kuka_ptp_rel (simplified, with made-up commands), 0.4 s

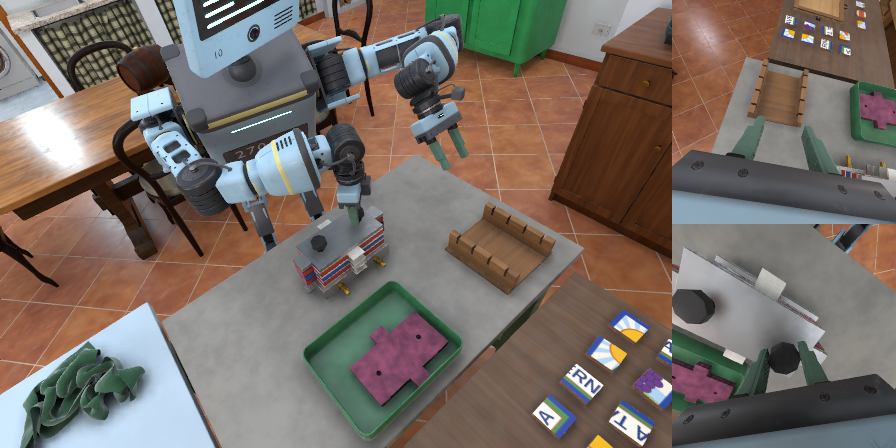R joints 121 -7 -85 74 91 -96 -156, 469 118 148, 1 0 -100, -85 53 -1, 39. L joints 150 76 -110 130 66 -79 -111, 499 375 227, 63 16 -76, 25 -97 0, 52. Torso joints 394. Base. Camera 1068 -92 810, -66 17 -73, 39 91 -14

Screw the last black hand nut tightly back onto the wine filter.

R: PTP_REL {A1 -0.45, A2 0.10, A3 -0.24, A4 0.15, A5 -0.35, A6 0.31, A7 0.02}
R: GRIP(28.6)
